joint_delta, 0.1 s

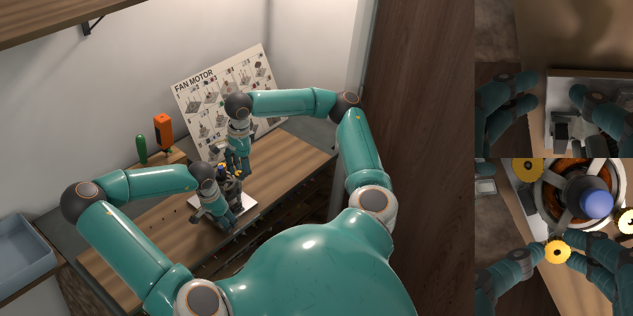R joints 122 63 -68 107 104 -100 79, 476 -124 146, 4 -2 -100, 100 -9 4, 16, tips 0 -16 145, 12 16 147, -12 18 147. L joints 132 50 -94 117 -84 57 105, 424 -30 42, 8 -28 -96, 98 19 3, 27, tips 0 22 145, 12 -21 146, -12 -22 146. Torso joints 365. Base. Camera -371 440 1046, 64 -42 -64, -56 -83 -1

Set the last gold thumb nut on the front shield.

R491500497504492508500485t500509497i500494498m500491497 L488495494493506498491502t500502502i500501500m500500500 B500500500
